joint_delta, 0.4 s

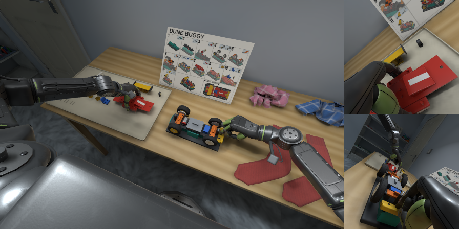R joints 34 38 -53 85 120 -49 -77, 446 -53 62, 0 55 -83, 17 82 54, 0, tips 21 44 80, 18 48 125, 6 43 75, -10 40 66, -22 39 60. L joints 59 74 -90 99 45 -34 51, 471 403 35, -1 0 -100, -100 -2 1, 88, tips 15 3 125, 23 -99 125, 6 -99 125, -10 -40 60, -21 -40 55. Torso joints 445. Base. Head 22 55. Camera 88 29 624, 53 22 -82, 38 -93 0

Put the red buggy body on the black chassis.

R517510485519487509534500t500499499i502488494m500500500r500500500l500500500 L523519512527536472471485t501487501i499506501m500506500r500499497l500499498 B500500500
